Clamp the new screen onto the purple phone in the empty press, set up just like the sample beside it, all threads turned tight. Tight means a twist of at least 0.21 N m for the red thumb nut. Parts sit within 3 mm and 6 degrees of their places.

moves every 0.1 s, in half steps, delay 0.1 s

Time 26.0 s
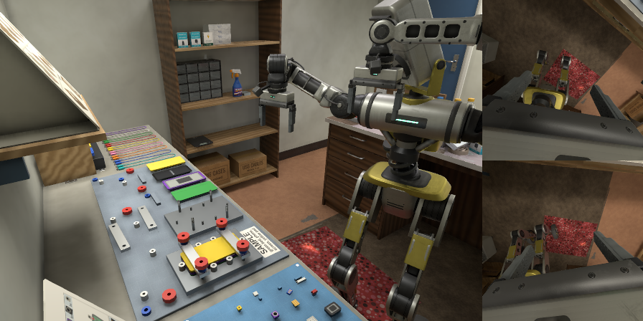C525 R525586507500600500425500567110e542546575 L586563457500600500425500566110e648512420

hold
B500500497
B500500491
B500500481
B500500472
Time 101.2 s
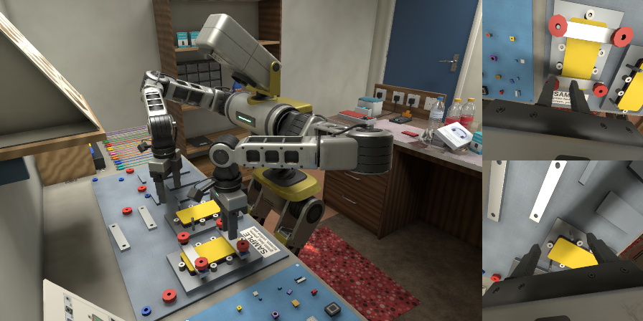C525 R436619452500600500536500593071e420547520 L486617400500600499457500590027e556559387

R412554505502588501488
R426558504500572500500
R451554504499548502500
R476538502499524502500
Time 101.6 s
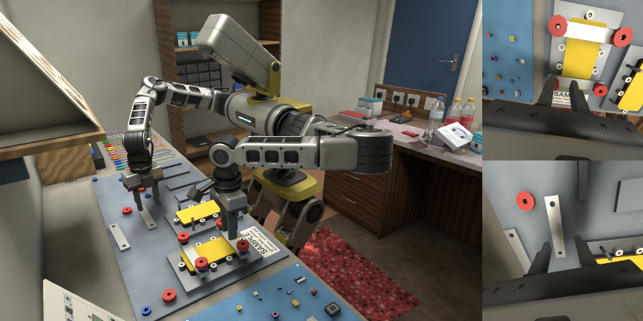C525 R418630453501600500582499557044e417552521 L485617400500600499457501590027e556559387

R491516499499508502500
hold
hold
R500516500500500500500
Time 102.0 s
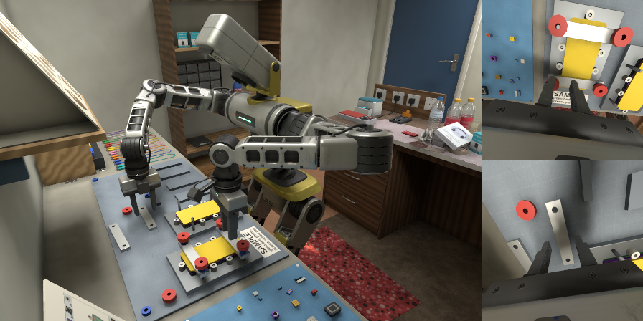C525 R416634453500600500586500551044e416555521 L486617400500600499457501590027e556559387

R499532502
R499530502
R500520500
hold
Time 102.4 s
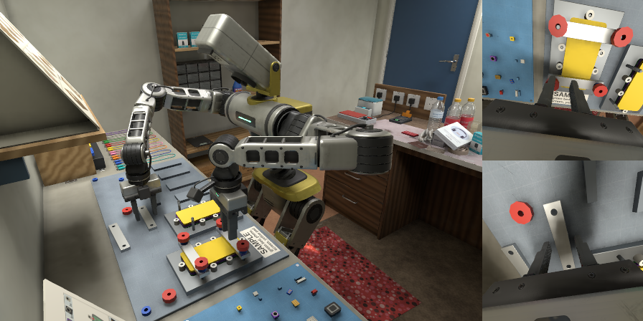C525 R416639453500600500586500551044e416557521 L486617400500600499457501590027e556559387

R500504500500500500476
hold
hold
R500500500500500500491
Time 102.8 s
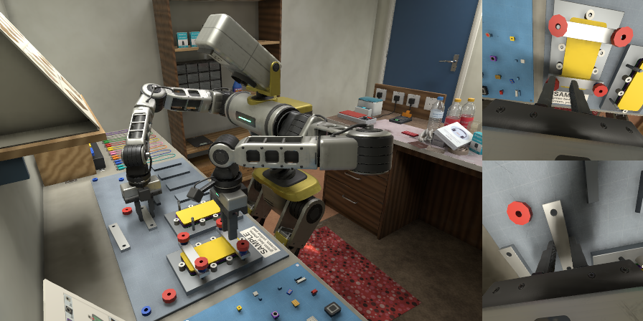C525 R416640453500600500586500551025e416558520 L486617400500600499457501590027e556559387

R502496501500500500490
R513476501500500500490
R529448503
R554426503e514444508
R578420505
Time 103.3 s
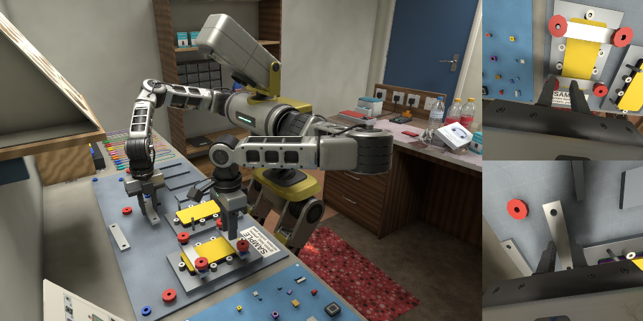C525 R421632454500600500586500551025e416555521 L485617400500600499457501590027e556559387

R600434507
R612454509
R620480509
R624498509e537472464
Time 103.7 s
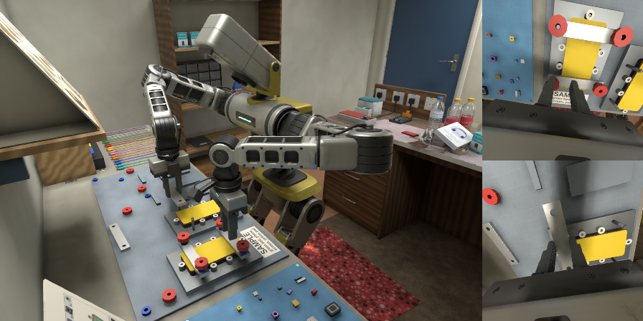C525 R443620456499600500586501551025e421542521 L486617400500600499457501590027e556559387

R621508507e541476457
R611512508
R586518508
R557520505
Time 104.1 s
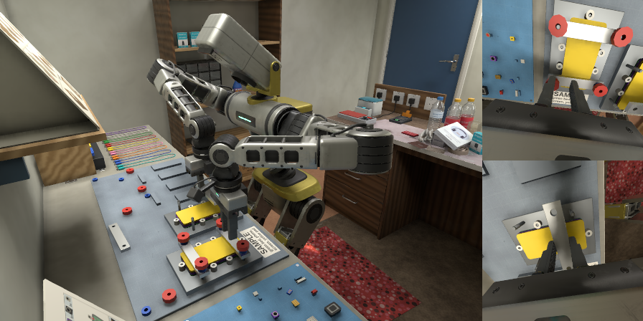C525 R466621457499600500586500551025e430537512 L486617400500600499457501590027e556559387

R530514501
hold
hold
hold
